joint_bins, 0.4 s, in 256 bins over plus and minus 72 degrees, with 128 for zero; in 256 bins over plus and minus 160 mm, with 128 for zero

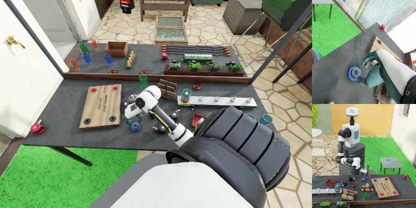R joints -2 16 115 44 -87 -45, 383 -205 875, 0 0 -100, 55 84 0, 34, tips 15 22 124, 24 71 125, 6 72 125, -10 40 66, -22 39 60. Torso joints 437. Base. Head -43 54. Camera 45 -54 1530, 43 -40 -81, -68 -73 0

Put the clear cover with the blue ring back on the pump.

128 126 122 127 132 123 88 128 130 128 128 126 128 128 127 129 128 128 128 128 128 128 128 128 128 128 128 128
